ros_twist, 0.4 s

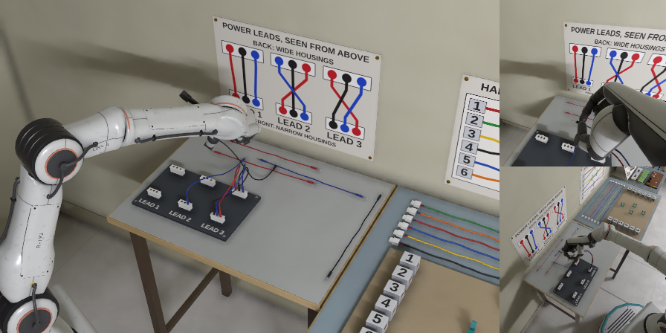R 689 180 961, -14 48 -86, 95 31 2, 0, tips 25 55 155, 28 75 157, 10 64 89, -15 61 79, -31 59 72. Base. Camera -66 -1007 2030, 45 62 -64, 78 -62 -6

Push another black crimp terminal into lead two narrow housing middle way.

twist: {linear: {x: -0.067, y: -0.003, z: -0.051}, angular: {x: -0.92, y: -0.33, z: 0.03}}
gripper: {position: 0.000}
thumb: {thumb_x: 0.000, thumb_y: 0.000, thumb_z: 0.000}
index: {index_x: 0.000, index_y: 0.000, index_z: 0.000}
middle: {middle_x: 0.000, middle_y: 0.000, middle_z: 0.000}
ring: {ring_x: 0.000, ring_y: 0.000, ring_z: 0.000}
little: {little_x: 0.000, little_y: 0.000, little_z: 0.000}
cmd_vel: {linear: {x: 0.000, y: 0.000}, angular: {z: 0.000}}
